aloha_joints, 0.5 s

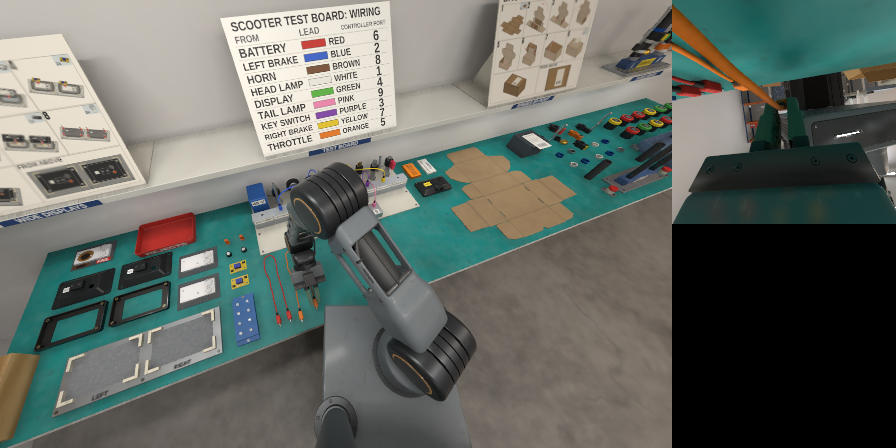R joints -43 49 111 20 68 8, 222 235 858, -72 -24 -65, 32 -95 -1, 12. Torso joints 542. Base. Head 0 55. Camera 12 167 1559, 57 0 -82, 0 -100 0
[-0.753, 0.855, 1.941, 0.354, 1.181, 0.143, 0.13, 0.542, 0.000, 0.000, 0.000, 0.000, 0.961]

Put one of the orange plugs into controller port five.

[-0.506, 0.460, 2.181, 0.034, 0.851, 0.028, 0.00, 0.542, 0.000, 0.000, 0.000, -0.002, 0.959]
